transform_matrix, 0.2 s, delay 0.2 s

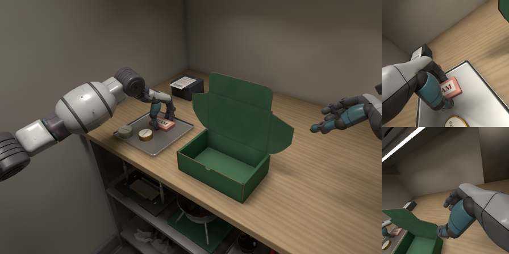R 860 -237 255, 4 81 -58, 100 -4 1, 62, tips 21 17 153, 30 99 155, 6 99 155. L 881 360 26, 0 0 -100, -100 0 0, 56, tips 21 -19 154, 30 -95 155, 6 -95 155. Base. Camera 188 -345 660, 64 52 -56, 60 -80 -5
right matrix: 0.021 0.999 0.039 0.860 0.580 -0.044 0.813 -0.237 0.814 0.005 -0.581 0.255; gripper: 0.062; thumb: 0.021 0.017 0.153; index: 0.030 0.099 0.155; middle: 0.006 0.099 0.155
left matrix: 0.000 -1.000 0.001 0.881 -1.000 0.000 0.002 0.360 -0.002 -0.001 -1.000 0.026; gripper: 0.056; thumb: 0.021 -0.019 0.154; index: 0.030 -0.095 0.155; middle: 0.006 -0.095 0.155
base: 0.000 0.000 0.000

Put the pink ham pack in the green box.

right thumb: 0.022 0.017 0.153; index: 0.030 0.100 0.155; middle: 0.006 0.100 0.155
left matrix: 0.000 -1.000 0.002 0.881 -1.000 0.000 0.002 0.360 -0.002 -0.002 -1.000 0.027; gripper: 0.039; thumb: 0.022 -0.028 0.152; index: 0.030 -0.089 0.154; middle: 0.006 -0.093 0.154
base: 0.000 0.000 0.001
